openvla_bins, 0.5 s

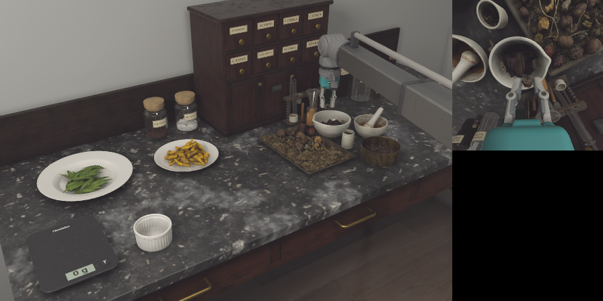R 331 -153 1540, 3 87 49, -100 2 2, 19. Camera 744, -3 -87 -49

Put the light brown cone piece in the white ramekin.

128 128 128 128 128 128 56
